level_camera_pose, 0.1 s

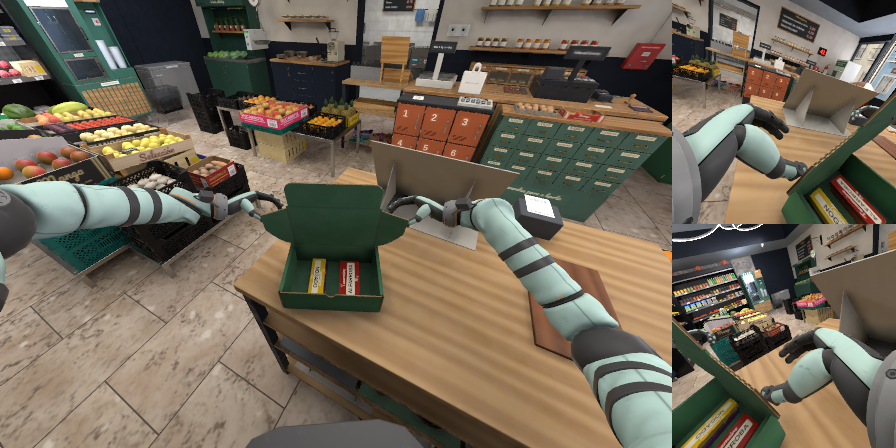R 162 382 450, -89 44 -14, -18 -5 98, 48, tips 13 9 104, 18 70 106, 3 70 105. L -165 382 464, 87 44 -22, -27 5 -96, 47, tips 13 -9 105, 18 -70 105, 4 -69 105. Base. Camera 1417, 0 67 74, 100 0 0
R540596363411544486482495598048t500500500i500500500m500500500 L459595366587544478473505404047t500500500i500500500m500500500 B500500500

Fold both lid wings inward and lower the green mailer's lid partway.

R537596358412544482476492597048t500500499 L461596361586544474467508406048
